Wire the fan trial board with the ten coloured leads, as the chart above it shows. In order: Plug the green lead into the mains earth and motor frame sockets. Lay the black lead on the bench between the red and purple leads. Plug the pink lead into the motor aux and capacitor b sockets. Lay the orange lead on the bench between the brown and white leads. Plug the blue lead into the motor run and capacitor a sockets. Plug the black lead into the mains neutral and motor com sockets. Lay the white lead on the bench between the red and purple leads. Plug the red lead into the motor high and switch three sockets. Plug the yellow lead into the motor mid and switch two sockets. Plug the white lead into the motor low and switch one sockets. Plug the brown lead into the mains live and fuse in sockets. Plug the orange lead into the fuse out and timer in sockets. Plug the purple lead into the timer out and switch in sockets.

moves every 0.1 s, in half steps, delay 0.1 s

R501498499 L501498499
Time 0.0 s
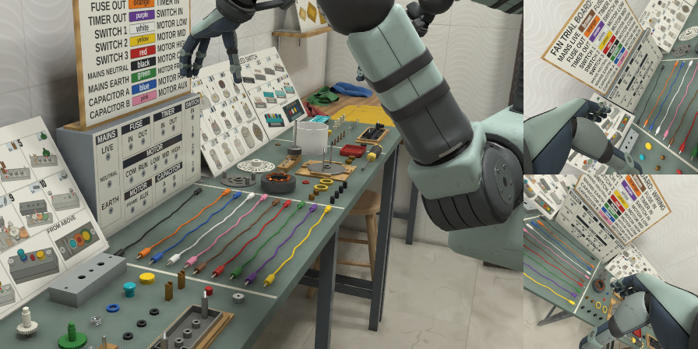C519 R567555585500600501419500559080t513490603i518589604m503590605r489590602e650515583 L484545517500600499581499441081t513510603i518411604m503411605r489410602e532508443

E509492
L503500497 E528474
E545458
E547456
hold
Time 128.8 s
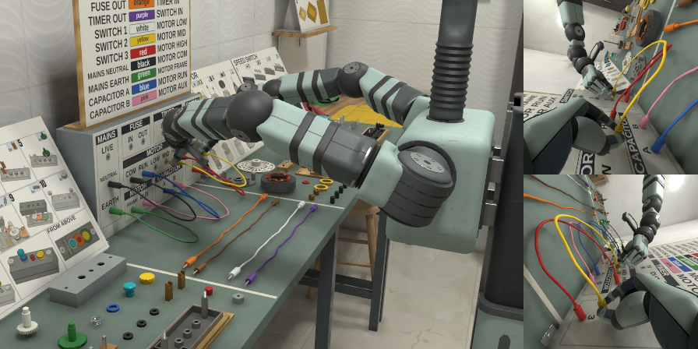C519 R464616646449586498462476411001t513530604i514549605m505538553r492536547e563568647 L453615612461584537468525409001t513470604i513451605m506463553r492464547e500562515

Lt501481492i503518492
R497498499 L495498498
hold
hold
hold
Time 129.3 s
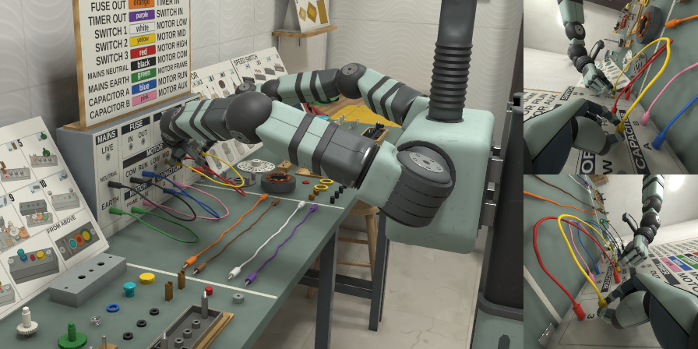C519 R464617646449586498462476410000t513531604i513550605m505538552r492536547e562568647 L452615612461584537468525409000t514469604i522452605m506463553r492464547e500563515

hold
Lt501482492i495518491
hold
R498498501t502526487i505474486 L497500499t503475488i498525486
R499500503t503528485i506472484 L490500497t504473487i503527485
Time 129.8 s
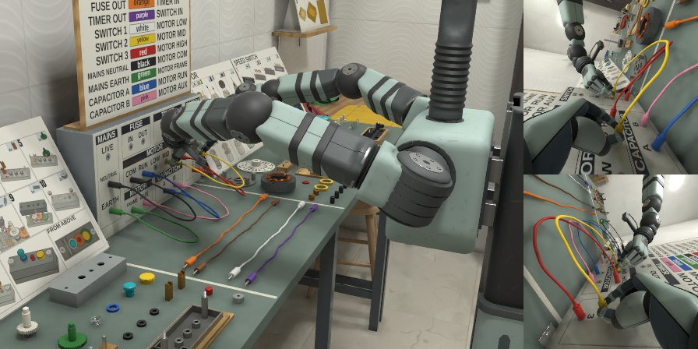C519 R464616646449586498462476411000t513531604i513550605m505538552r492536547e562568647 L453615612461584537468525409000t513469603i515451605m506463553r492464547e500563515

R499500503t503529485i506471484 L483500496t505473486
L481500496
L478500498
L475500497
L475500497t501473486
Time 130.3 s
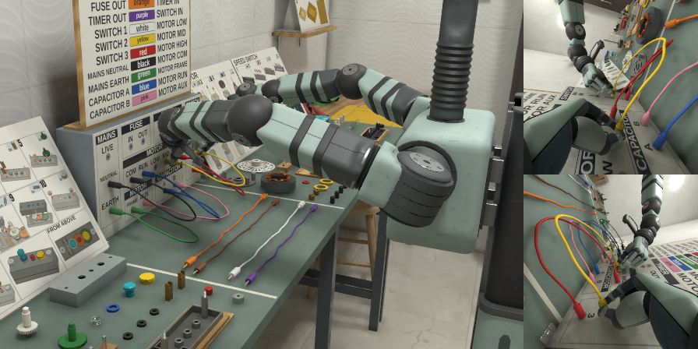C519 R464617646449586498463476410000t512532604i514550605m505538552r492536547e562569647 L451615613462584537467525409000t517469603i514451605m506463553r492464547e500565517

L474500495
L479502495
R496498501 Lt498473487i505527485
R493498505 L483502496
R490500506 L488502496
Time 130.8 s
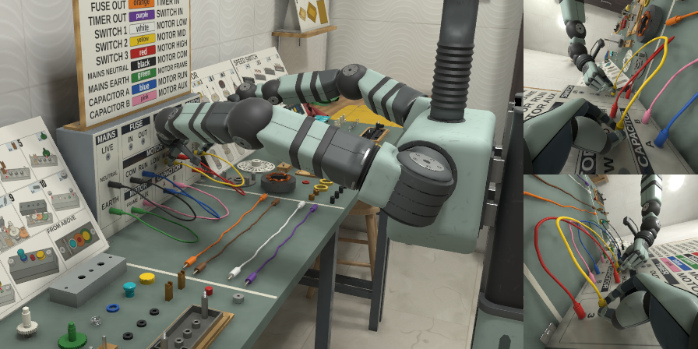C519 R464616646449586498463476410000t512532604i514550605m505538552r492536547e562569647 L450615613462585538467525409000t517469603i514451605m506463553r492464547e500567518

R488500507 L490502497
R484500508 L494502500
R483500511503502501500 L496502500
R483500511 Lt498473486
R487500510
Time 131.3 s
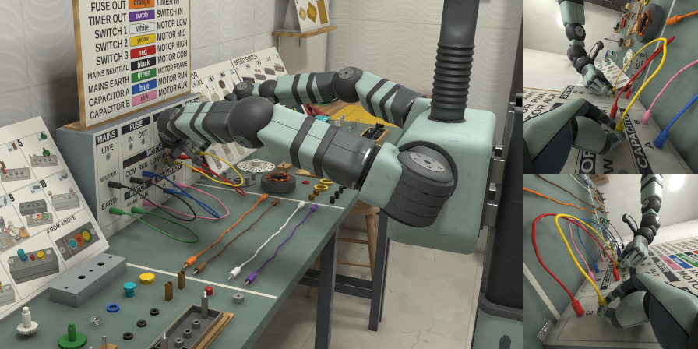C519 R462616647450586498463477410000t514532604i514550605m505538552r492536547e559571645 L451615613461584537467525409000t516469604i514451605m506463553r492464547e500566518

hold
L494502500
hold
hold
R498500505t501516494i503483493 L496502500t499484494i503516493
R505500502t500502500i500498500 L499502498t500498500i500502500
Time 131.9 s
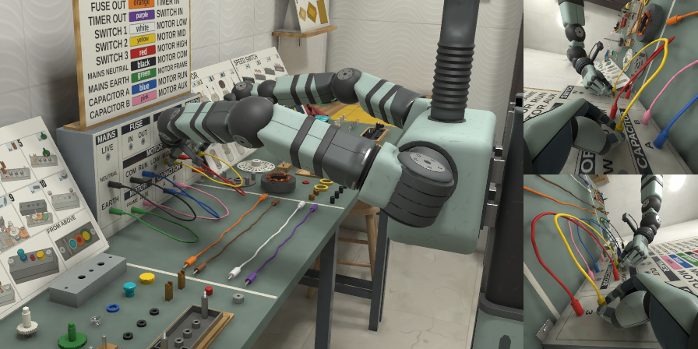C519 R462616647450586498463477410000t515532604i514550605m505538552r492536547e558572645 L451615613461584537468525409000t515469604i513451605m506463553r492464547e500566518

R507500502t500499500i499500500 Lt500501500i500499500
R508496499i496500500 L500498496
R515478494500502500500t500499500i499499499 L511480489500498500500t500500499i500500499
R527454487502508499500t500499500i500499499 L524454478500494500500t500501500i500500499
R546428474504518499500t500495500i500503499 L538430455498482501500t500504500i500497500
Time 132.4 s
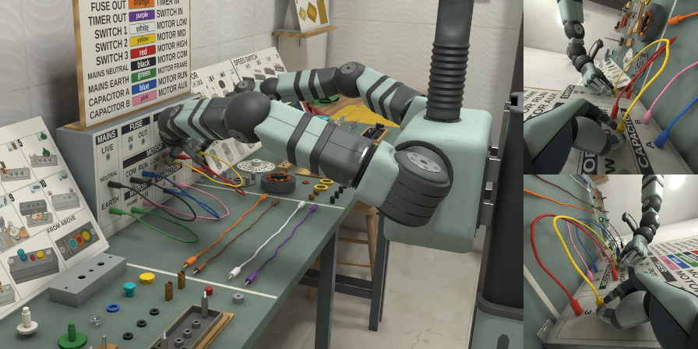C519 R463614647449586500461477411002t515530604i514552606m505538552r492536547e562568647 L451613613461584536469525408003t515471604i513449605m506463553r492464547e500563516

R560416462505528496500t499494500i499504500m500499504r500499504 L549422432494472500500t499505500m500502503r500501503
R564430454507540495500t498494500m500498506r500498505e584422502 L548436413491462499500t498505500i499497501m500501506r500502505e535410431
R561454453509548495500m500499507r500498505e576438496 L540460403491454499500i499498500m500500507r500502506
R557474454508550493500m500498504r500499505e560446488 L533478403489450500500i499499500m500499506r500501505
R554484457508552493500m500499503 L531486404489448500500i500499500
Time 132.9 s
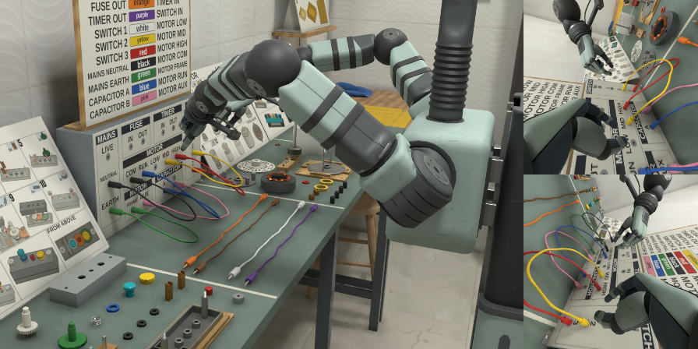C519 R479598638456587521432483428009t514524604i513556605m505536559r492534552e583546648 L462598591451586517501519402010t513477604i513445605m506464559r492466553e508539498

R553492460510552494500t499499501m500500502 L531492404489448498500r500500502
R553492460510552494500 L529494403489450498500m500500501
R553494460509550495500m500501501 L529496403489450500500
R551500461509550495500m500501501 L529502403489448500500
R553506460510552492500m500501501 L531510402489448498500
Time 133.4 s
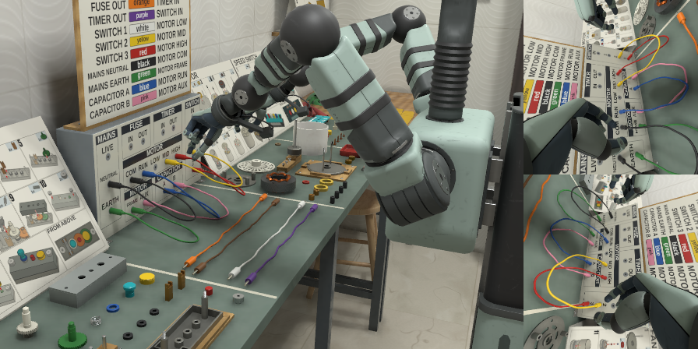C519 R494596629476586545406491467010t513523605i513556605m505536561r492534555e590532639 L469596564451586485546510412011t513477604i513444605m506463562r492466555e522525491

R555514459510554492500 L533518402489448498500
R561526459509552495500 L539530401489448498500
R568538459509550495500 L545542401489450500500
R571554462507544495500 L551560411491458499500e508500538
R569570462505536496500 L554578423493466498500
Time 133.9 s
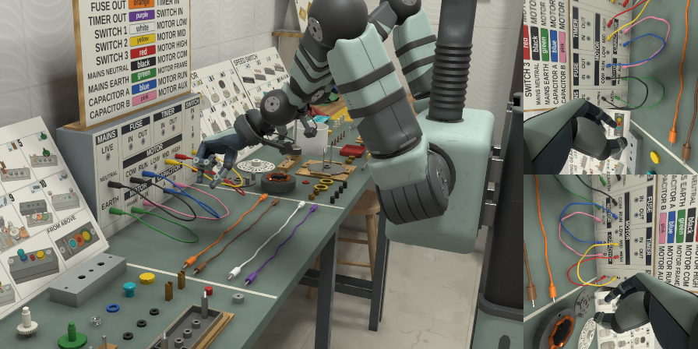C519 R511603619505582556401497513011t513523605i513556605m505537562r492534555e580519613 L480603537464583457580504441011t513477604i513444605m506463562r492466555e533519495

R564584466505528496500e423522423 L555592436493472498500
R560590472503524497500 L552596446495478498500
R550584479502518499500 L544586459496484500500
R537568484500512500500 L532570471497488499500
R522548489500506500500 L519550484
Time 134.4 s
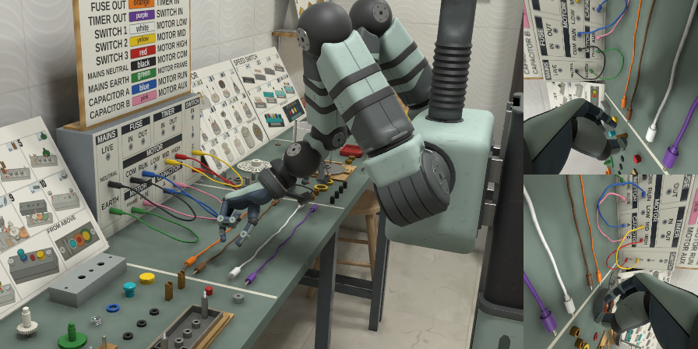C519 R526625611518580557406498534011t513523605i513556605m505537562r492534555e560525591 L492626522475581447591501458011t513477604i513444605m506463562r492466555e529525514

R512532493 L512534493500496500500
R506516498 L506518498
hold
R502500499
hold
hold
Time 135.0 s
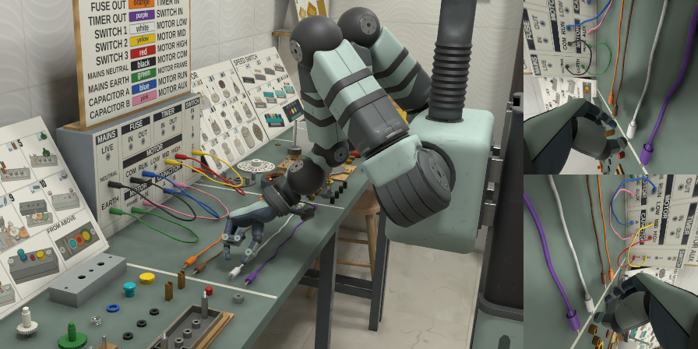C519 R528631610519580556407498535011t513523605i513556605m505537562r492534555e554531586 L494632520476581446592501461011t513477604i513444605m506463562r492466555e527531522

hold
R501498502
R501500504 L501500502
hold
hold
hold
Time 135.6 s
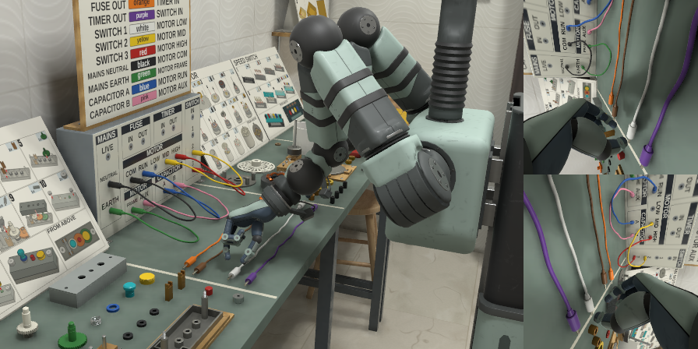C519 R528631611519580556407498535011t513523605i513556605m505537562r492534555e553531586 L494633521476581446592501461011t513477604i513444605m506463562r492466555e527531522

R501512497 L503512497
R500526496500502500500 L503526497
R501530497 L501528497
R502524499 L499524498
R502516499e481522505 L502518499
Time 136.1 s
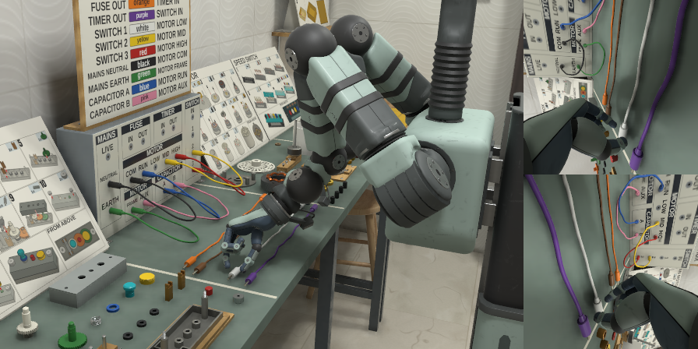C519 R528636610520580556407498536011t513523605i513556605m505537562r492534555e550535584 L494637520476581446592501461011t513477604i513444605m506463562r492466555e525535526

R502510499e484520513 L504510499
R502506499e491512510
Re497506503 L502502499i500501500
L502502499500500500500t501495500i501506499r500500499
Lt501490498i501511497m500500497r500500497
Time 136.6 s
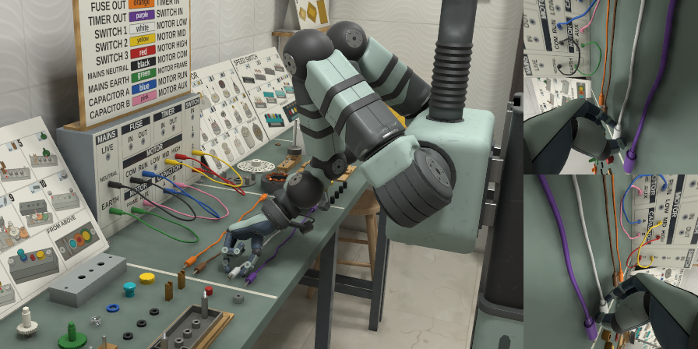C519 R528638610520580556407497536011t512523605i513556605m505537562r492534555e547538585 L494639520476581446592501461010t512477604i513444605m506463562r492466555e524537528

Rt501503500i500498500 Lt502488497i502512496
Rt501506500i500495500 Lt502490497i502509497
Lt502493498i501506498m500500497r500500498
Rt501507500i501493500 Li501506499r500500498
Rt501506500i501493500 Lm500500497r500500498
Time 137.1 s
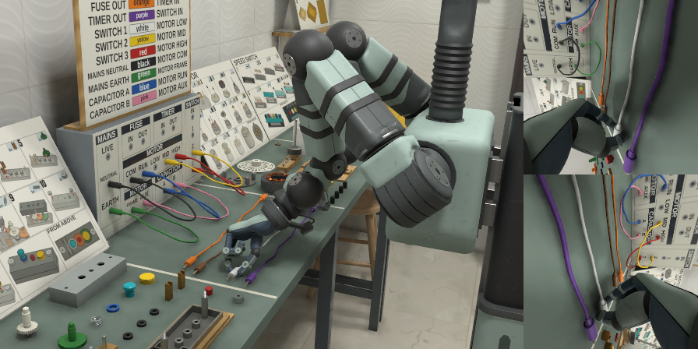C519 R528638610520580557407497536005t512527605i513554606m505537562r492534555e547538585 L494639520476581446592501461002t512471603i514451604m506463558r492466552e524537529

Rt501506499i501492499 Lm500500497r500500498
Rt501502499i501494499 Lt501492498i501507498r500500498
Rt501506498i502491497
Rt501510496i502487495m500500497r500500498 Lm500499498r500499498
Rt502513495i503485494
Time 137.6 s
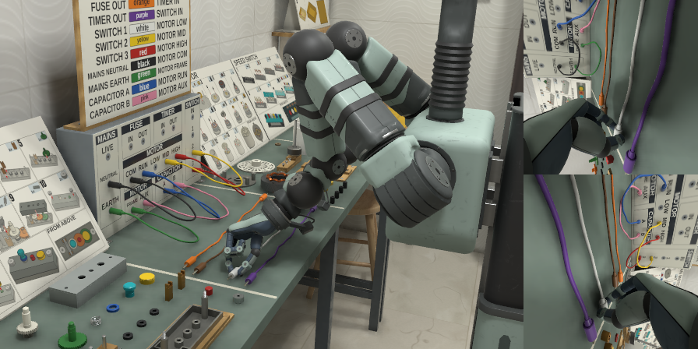C519 R528638610519580557407497536001t512530605i513551606m505537562r492534555e547538585 L494639520476581446592501460002t512472603i514451604m506463554r492466549e524537529

Rt501513496r500500497
Rt501512496m500500497
Ri502486495r500500498 Lt501491498r499499499
Rm500500497r500500498
hold
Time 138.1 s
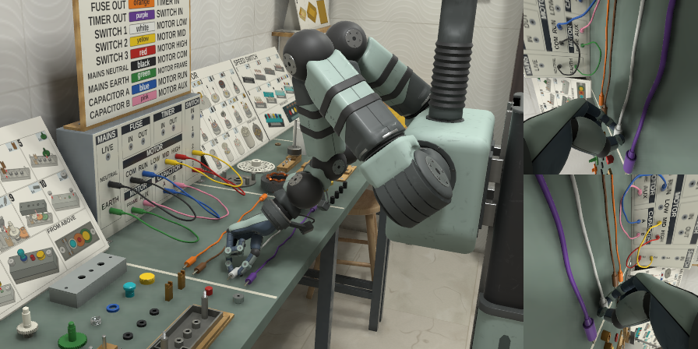C519 R528638610519580557407497536000t512531604i513550606m506537557r492534551e547538585 L494639520476581446592501460002t512471604i514451604m506462553r491464547e524537529

Rm500500497r500500498
hold
Rm500500498r500501498
hold
Rm500501498
hold
R504498499r500501499 L500498500
R500480500500498500500 L496480501500502500500
